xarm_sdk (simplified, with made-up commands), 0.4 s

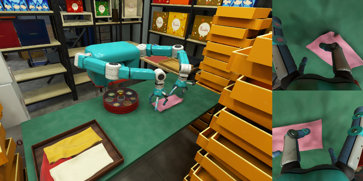R 538 70 47, 10 5 -99, -82 -56 -11, 80, tips 0 -34 123, 96 0 108, 0 59 123, -96 0 108. L 523 294 44, -6 1 -100, 100 -8 -6, 58, tips 0 15 123, 96 0 108, 0 -56 123, -97 0 108. Base. Camera 1097 -560 648, -68 52 -52, 59 81 4
right.set_servo_cartesian([537.7, 70.1, 46.6, -173.8, -0.9, -55.8])
right.set_gripper_position(537)
right.move_thumb(0.0, -34.3, 123.3)
right.move_index(96.5, 0.0, 107.9)
right.move_middle(0.0, 58.7, 123.2)
right.move_ring(-95.6, 0.0, 108.2)
left.set_servo_cartesian([523.1, 294.2, 43.9, -176.8, -0.2, 85.6])
left.set_gripper_position(390)
left.move_thumb(0.0, 15.1, 122.9)
left.move_index(96.1, 0.0, 107.9)
left.move_middle(0.0, -56.2, 123.0)
left.move_ring(-96.6, 0.0, 107.5)
base.move(0.0, 0.0, 0.0)

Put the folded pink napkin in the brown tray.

right.set_servo_cartesian([533.5, 72.0, 48.4, -173.9, -2.3, -43.7])
right.set_gripper_position(417)
right.move_thumb(0.0, -34.7, 123.2)
right.move_index(96.7, 0.0, 107.6)
right.move_middle(0.0, 39.5, 123.2)
right.move_ring(-95.8, 0.0, 108.1)
left.set_servo_cartesian([522.8, 294.3, 43.5, -176.7, -0.2, 85.6])
left.move_thumb(0.0, 15.3, 123.0)
left.move_index(96.7, 0.0, 107.3)
left.move_middle(0.0, -56.4, 123.0)
left.move_ring(-97.2, 0.0, 107.2)
base.move(0.2, 0.0, 0.0)
